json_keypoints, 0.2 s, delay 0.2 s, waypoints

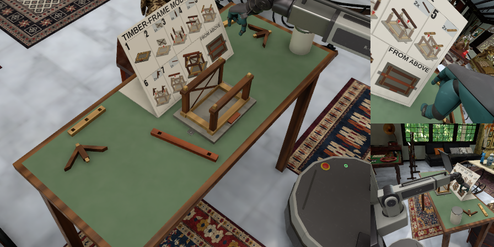R 749 -64 134, 4 1 -100, 89 -45 3, 30, tips 15 14 122, 15 81 123, 6 36 87, -8 31 78, -18 32 70. Base. Camera 347 1245 1188, 27 -57 -78, -90 -43 0
{"arm": {"points": [743.9, -66.0, 254.3, 726.5, -53.1, 133.7, 771.4, -75.6, 135.2], "thumb": [15.0, 13.5, 122.3], "index": [15.3, 81.3, 122.9], "middle": [6.0, 36.3, 86.8], "ring": [-8.4, 31.1, 78.1], "little": [-18.3, 32.1, 70.3]}, "base": [0.0, 0.0, 0.000]}

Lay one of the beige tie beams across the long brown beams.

{"arm": {"points": [776.2, -157.8, 225.3, 760.0, -144.8, 104.4, 805.7, -167.3, 106.6], "thumb": [15.1, 13.4, 122.2], "index": [15.2, 81.2, 122.9], "middle": [5.9, 36.2, 86.9], "ring": [-8.7, 30.8, 77.3], "little": [-17.7, 32.0, 70.0]}, "base": [0.0, -0.4, 0.000]}
